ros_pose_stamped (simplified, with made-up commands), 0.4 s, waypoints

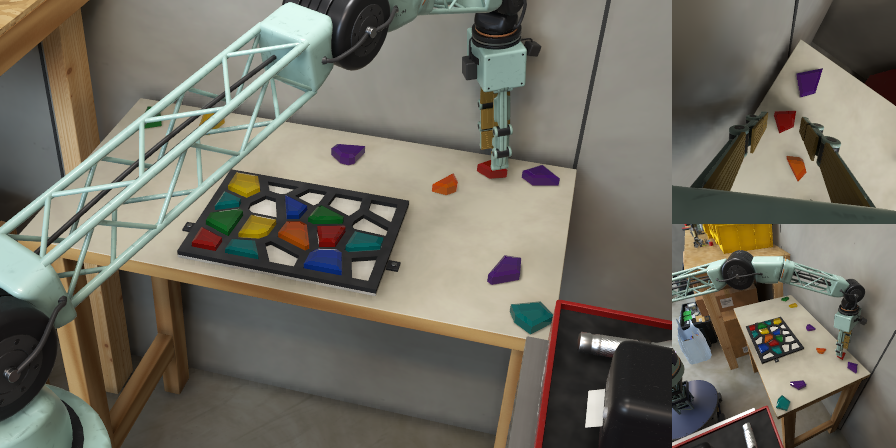R 1049 -463 909, 4 -10 -99, -91 -42 0, 65. Camera -609 -572 1935, 77 20 -60, 27 -96 2
pose: {position: {x: 1.0490, y: -0.4634, z: 0.9088}, orientation: {x: 0.841, y: -0.538, z: 0.044, w: 0.029}}
gripper: {position: 0.0651}

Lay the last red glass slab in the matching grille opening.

pose: {position: {x: 1.0496, y: -0.4638, z: 0.8862}, orientation: {x: 0.841, y: -0.538, z: 0.043, w: 0.029}}
gripper: {position: 0.0566}
